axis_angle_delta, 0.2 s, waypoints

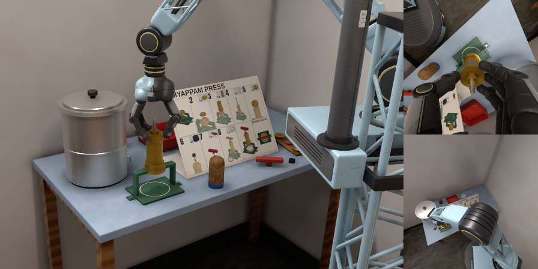R 408 553 208, 0 0 -100, 27 96 0, 51, tips 0 -35 176, 30 25 176, 0 39 179, -30 26 176. Camera -955 686 768, 90 -18 -38, -19 -98 3

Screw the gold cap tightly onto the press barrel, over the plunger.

position: 0.0 0.2 0.2; rotation: 0.00 0.00 -1.00 20.5; gripper: 3.6; thumb: 0.0 1.6 -0.4; index: 0.0 -0.1 0.0; middle: 0.0 -2.1 -0.5; ring: 0.0 -0.3 0.0
